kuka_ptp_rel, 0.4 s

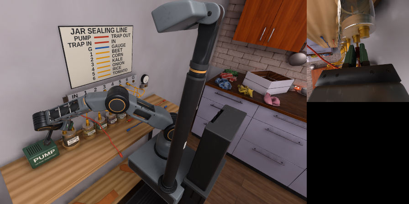R joints -48 53 63 -43 83 121, 519 326 157, 36 -61 -71, 87 50 1, 13. Torso joints 541. Base. Camera -214 551 757, 51 -68 -53, -76 -65 10

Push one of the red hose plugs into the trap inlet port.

PTP_REL {A1 -1.50, A2 3.42, A3 -2.63, A4 -5.84, A5 5.26, A6 1.87}
GRIP(0.0)
